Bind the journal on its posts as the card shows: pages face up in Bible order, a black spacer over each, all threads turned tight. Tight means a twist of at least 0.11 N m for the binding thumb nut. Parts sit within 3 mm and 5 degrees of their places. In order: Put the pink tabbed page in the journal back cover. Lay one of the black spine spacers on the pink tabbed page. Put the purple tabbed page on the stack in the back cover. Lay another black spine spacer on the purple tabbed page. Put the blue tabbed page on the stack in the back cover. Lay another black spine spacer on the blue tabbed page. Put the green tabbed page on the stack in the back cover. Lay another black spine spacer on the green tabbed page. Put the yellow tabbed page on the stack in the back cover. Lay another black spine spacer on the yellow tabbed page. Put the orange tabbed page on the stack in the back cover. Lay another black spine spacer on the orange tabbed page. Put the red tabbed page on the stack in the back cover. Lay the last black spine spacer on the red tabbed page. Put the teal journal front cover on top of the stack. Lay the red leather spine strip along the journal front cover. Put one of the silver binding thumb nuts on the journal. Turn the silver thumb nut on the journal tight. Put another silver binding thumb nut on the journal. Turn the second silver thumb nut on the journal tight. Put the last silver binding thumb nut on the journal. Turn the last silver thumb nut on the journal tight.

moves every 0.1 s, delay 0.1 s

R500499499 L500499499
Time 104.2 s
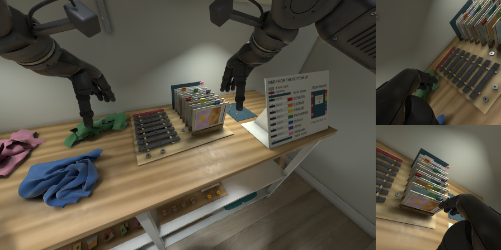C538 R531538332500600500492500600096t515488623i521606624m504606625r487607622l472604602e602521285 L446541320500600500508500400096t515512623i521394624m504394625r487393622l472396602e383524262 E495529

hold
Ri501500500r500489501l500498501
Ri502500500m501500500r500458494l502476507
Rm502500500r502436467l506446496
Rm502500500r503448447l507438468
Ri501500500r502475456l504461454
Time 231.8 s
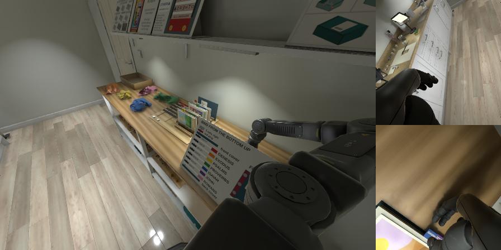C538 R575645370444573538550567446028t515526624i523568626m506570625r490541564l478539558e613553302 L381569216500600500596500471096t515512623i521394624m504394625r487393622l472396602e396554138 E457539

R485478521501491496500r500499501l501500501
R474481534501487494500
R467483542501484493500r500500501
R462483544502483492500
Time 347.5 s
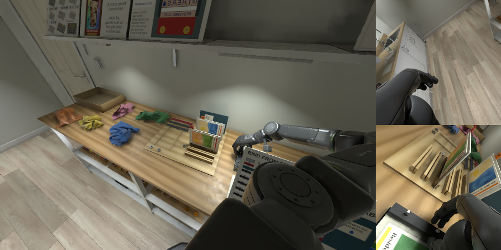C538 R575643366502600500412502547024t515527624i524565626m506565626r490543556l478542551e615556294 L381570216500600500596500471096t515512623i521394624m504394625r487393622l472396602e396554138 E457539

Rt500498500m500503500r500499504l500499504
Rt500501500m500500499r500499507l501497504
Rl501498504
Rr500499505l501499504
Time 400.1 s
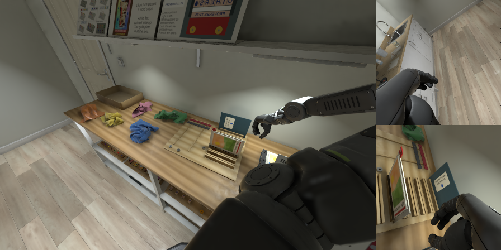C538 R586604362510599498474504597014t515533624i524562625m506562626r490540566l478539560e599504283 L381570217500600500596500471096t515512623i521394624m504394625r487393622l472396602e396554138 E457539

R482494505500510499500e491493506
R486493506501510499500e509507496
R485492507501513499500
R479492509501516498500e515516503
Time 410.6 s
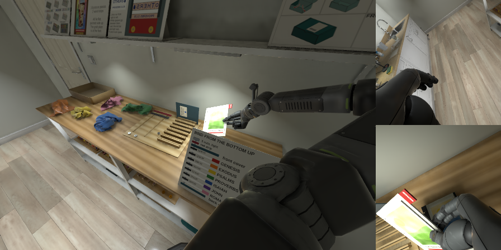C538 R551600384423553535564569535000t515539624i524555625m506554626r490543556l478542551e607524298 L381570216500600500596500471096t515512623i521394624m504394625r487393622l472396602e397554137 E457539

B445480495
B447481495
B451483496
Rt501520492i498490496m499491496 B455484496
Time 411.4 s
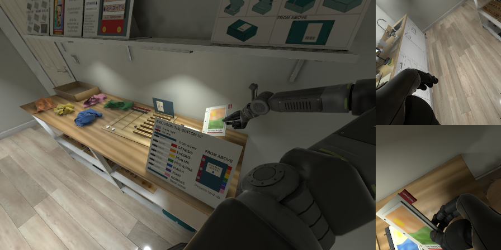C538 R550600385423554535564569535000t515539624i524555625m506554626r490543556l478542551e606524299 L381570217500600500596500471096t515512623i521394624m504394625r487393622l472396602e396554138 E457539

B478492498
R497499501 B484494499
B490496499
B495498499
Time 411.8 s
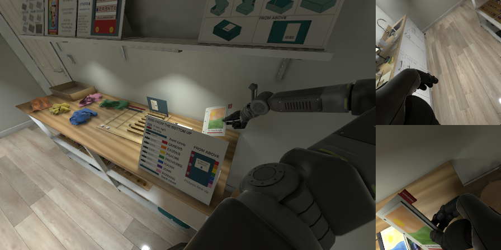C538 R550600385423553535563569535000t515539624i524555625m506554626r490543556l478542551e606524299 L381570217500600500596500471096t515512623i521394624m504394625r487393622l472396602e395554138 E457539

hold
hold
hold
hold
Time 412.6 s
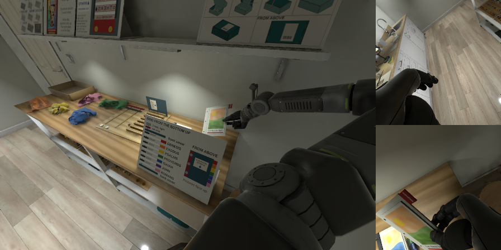C538 R550600385423554535564569535000t515539624i524555625m506554626r490543556l478542551e607524298 L381570216500600500596500471096t515512623i521394624m504394625r487393622l472396602e397554137 E457539

R493500503
R487502505499501501500
R479507509495502503500
R472512514491503506500
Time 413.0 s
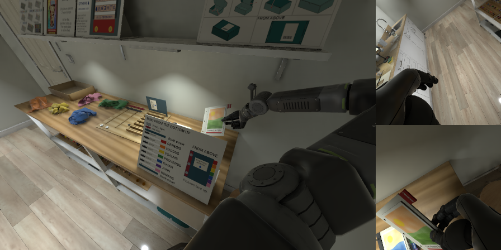C538 R548600385423553535564569535000t515539624i524555625m506554626r490543556l478542551e606525300 L381570216500600500596500471096t515512623i521394624m504394625r487393622l472396602e397554137 E457539

R466518518488505508500
R463521521486506509500
R460522522485506509500
R459521521485506509500
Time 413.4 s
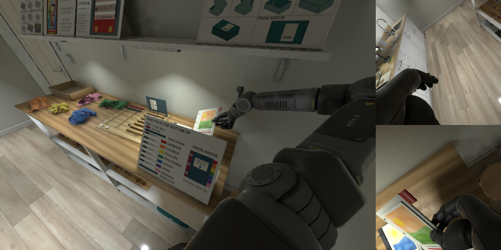C538 R536607392420551531558579519000t515539624i524555625m506554626r490543556l478542551e603535314 L381570216500600500596500471096t515512623i521394624m504394625r487393622l472396602e397554137 E457539

R459520516485506510500
R460518512485506510500
R461516507486505509500
R463514503487504508500
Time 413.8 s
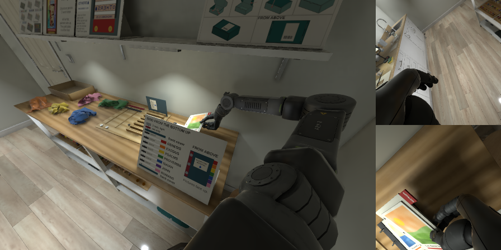C538 R520615398416546528547588497000t515539624i524555625m506554626r490543556l478542551e596552327 L381570216500600500596500471096t515512623i521394624m504394625r487393622l472396602e397554137 E457539

R468515502490502506500
R474516504494501504500
R482514505
R489509504499501501500
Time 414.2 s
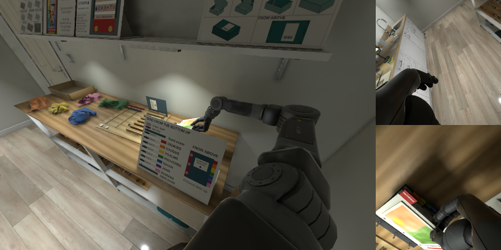C538 R507622400413542524539590482000t515539624i524555625m506554626r490543556l478542551e589564334 L381570216500600500596500471096t515512623i521394624m504394625r487393622l472396602e397554137 E457539

R495503502
R498500500
hold
hold
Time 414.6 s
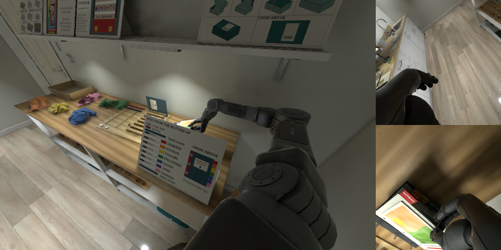C538 R504624401412542524538591481000t515539624i524555625m506554626r490543556l478542551e586567335 L381570216500600500596500471096t515512623i521394624m504394625r487393622l472396602e397554137 E457539

hold
hold
hold
R500499499t501520492i497489496
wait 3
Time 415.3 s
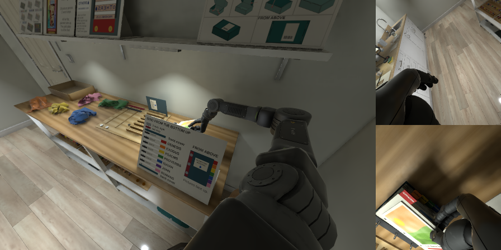C538 R504624400412542525538591481000t515539624i523555625m506554626r490543556l478542551e587567335 L381570216500600500596500471096t515512623i521394624m504394625r487393622l472396602e397554137 E457539

R497500501502499502500
R494501502503499504500
R489504504506499507500
R485508506507499509500
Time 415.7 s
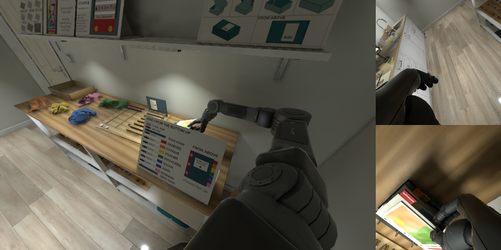C538 R503624401411538525535592484000t515539624i523555625m506554626r490543556l478542551e587567335 L381570216500600500596500471096t515512623i521394624m504394625r487393622l472396602e397554137 E457539

R483513507507499510500
R484516508506500510500
R487516506505501508500
R492515504503501506500
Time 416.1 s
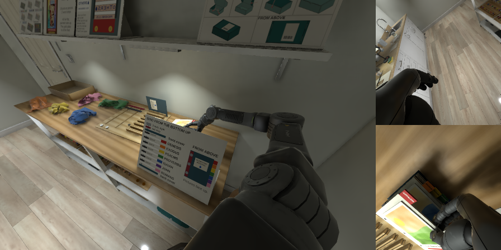C538 R496629404406523527522597493000t515539624i523555625m506554626r490543556l478542551e585571336 L381570216500600500596500471096t515512623i521394624m504394625r487393622l472396602e397554137 E457539

R497512501
R499509500501500502500
R499506500
R499505500
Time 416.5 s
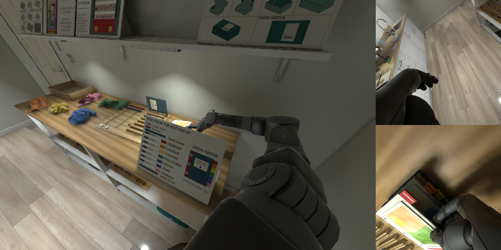C538 R495634404406518528517598495000t515539624i523555625m506554626r490543556l478542551e583575335 L381570216500600500596500471096t515512623i521394624m504394625r487393622l472396602e397554137 E457539

R498503501
R497501501
R496500501
R497500501
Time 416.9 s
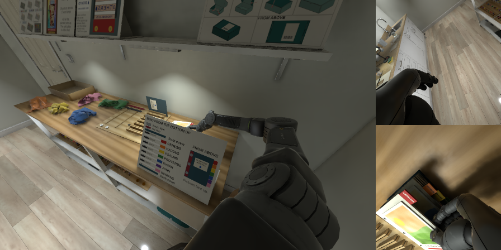C538 R494635405406518528517598495000t515539624i523554625m506554626r490543556l478542551e583576336 L381570216500600500596500471096t515512623i521394624m504394625r487393622l472396602e397554137 E457539

R498502501
R498503501
R498503501
R498503500
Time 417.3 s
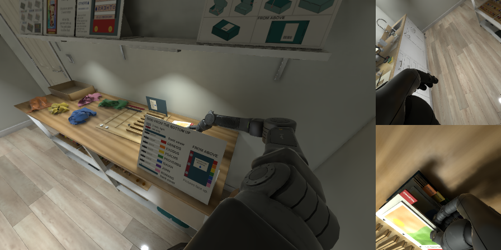C538 R494636405406518528517598495000t515539624i523554625m506554626r490543556l478542551e582577336 L381570216500600500596500471096t515512623i521394624m504394625r487393622l472396602e397554137 E457539

hold
hold
hold
R498500501500500499500
hold
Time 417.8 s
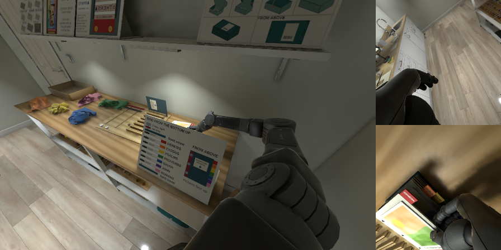C538 R494637405406518528517598495000t515539624i523554625m506554626r490543556l478542551e582577336 L381570216500600500596500471096t515512623i521394624m504394625r487393622l472396602e397554137 E457539

R498499501499500499500
R498499500499500498500
R498499500499500498500
R498499501499500498500
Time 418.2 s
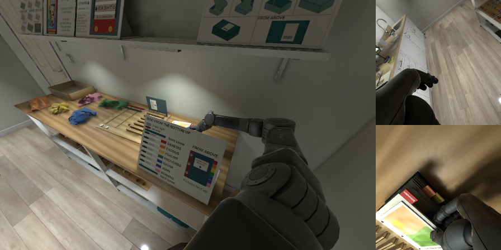C538 R494637405406520528520598494000t515539624i523554625m506554626r490543556l478542551e582577336 L381570216500600500596500471096t515512623i521394624m504394625r487393622l472396602e397554137 E457539

R498499501498500498500
hold
R499500500499499498500
R499500501
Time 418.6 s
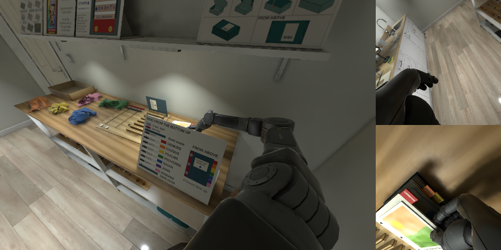C538 R494637405406523527521597493000t515539624i523554625m506554626r490543556l478542551e581577337 L381570216500600500596500471096t515512623i521394624m504394625r487393622l472396602e397554137 E457539

R498500501
R498500502
R497500501
hold
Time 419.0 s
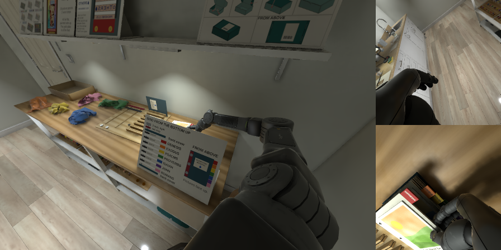C538 R494637405407524526523597492000t515539624i523554625m506554626r490543556l478542551e580577337 L381570216500600500596500471096t515512623i521394624m504394625r487393622l472396602e397554137 E457539

R497499500
R498499499
hold
R499500500500500499500i498488495m500491496
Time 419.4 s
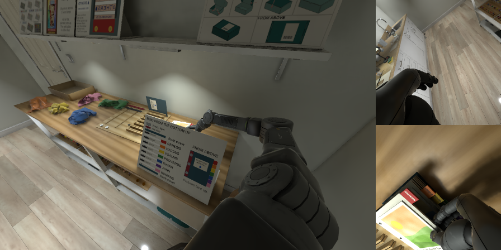C538 R494637405407524527523597492000t515539624i523555625m506554626r490543556l478542551e580577337 L381570216500600500596500471096t515512623i521394624m504394625r487393622l472396602e397554137 E457539

R499500501499500498500
R498500501499500497500
R498500501498500497500
R499500501498500497500
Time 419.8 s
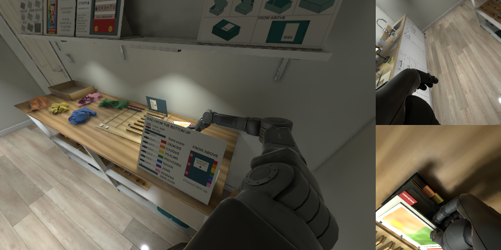C538 R494637405407527526525596491000t515539624i524554625m506555626r490543556l478542551e580578337 L381570216500600500596500471096t515512623i521394624m504394625r487393622l472396602e397554137 E457539

R499499501
hold
hold
R499500500499500497500t501515495i498491497m500493497
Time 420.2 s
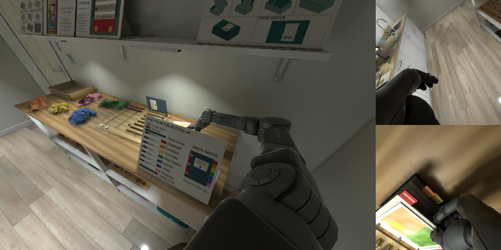C538 R494638405408529526527596490000t515539624i524554625m506555626r490543556l478542551e579578338 L381570216500600500596500471096t515512623i521394624m504394625r487393622l472396602e397554137 E457539

R499500500498500495500t500505499i499497499m500498499
R499500500495500491500t500499500i500501500m500501500
R499500500493500487500t500499500
R500500500492500483500t500498500i500502500m500502500
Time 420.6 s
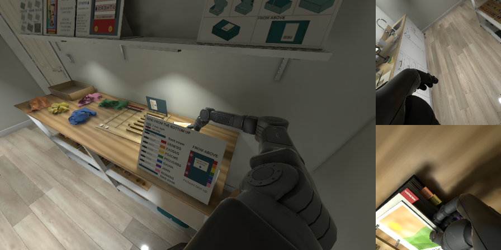C538 R494638405411538524535592485003t515538625i524556626m506556627r490543556l478542551e577578339 L381570216500600500596500471096t515512623i521394624m504394625r487393622l472396602e397554137 E457539

R500501500492500482500t500498500i500502500m500502500e477498512
R501501499491501481500t500495499i500505499m499507499r500499501l500499501
R502500499491501482500i500505500m500505499r500497503
R506501497492500484500t500497500m500503499r500498506l501498505
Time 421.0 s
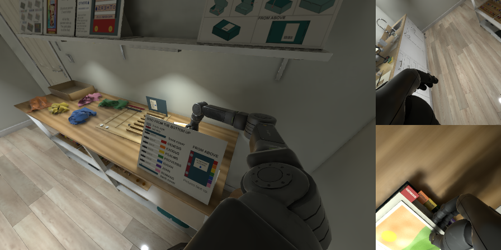C538 R495640405423561519557578475011t515534624i524559625m506561626r490542556l478541551e569577343 L381570216500600500596500471096t515512623i521394624m504394625r487393622l472396602e397554137 E457539

R510500495494499487500t500498500m500501499r500499504l501499504
R517490491496499491500t500493501i500507500m500506500r500500503l501499506
R522477489499497494500t500493500i499506500m500506500r500500502l500499504
R519470490502492494500r500500502l500499504
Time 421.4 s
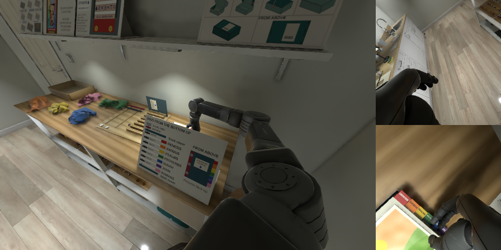C538 R500638402434574513569566470021t515529625i524565626m506565626r490540562l479540557e564576345 L382570216500600500596500471096t515512623i521394624m504394625r487393622l472396602e398554137 E457539

R510469494504486493500r500500502l500500502
R504470496505483492500r500500502
R502471497505483492500r500500502
R501475498504486493500r500500502
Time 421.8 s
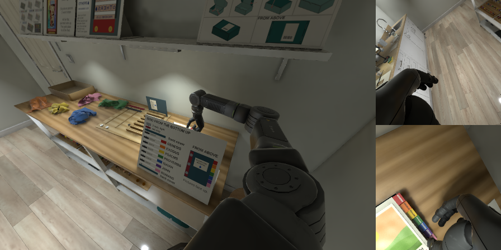C538 R505626399440580505579560488028t515525624i523568626m506568626r490540564l478539559e568571345 L381570216500600500596500471096t515512623i521394624m504394625r487393622l472396602e397554137 E457539

R501480499503489495500
R501485499502493497500
R502488499
R502493499
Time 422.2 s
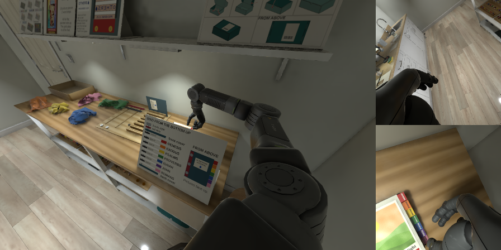C538 R506619399445584501584555502028t515525624i523568626m506568626r490540566l478539559e569569345 L381570216500600500596500471096t515512623i521394624m504394625r487393622l472396602e397554137 E457539

R501497499
hold
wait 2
B504501500
B510504500
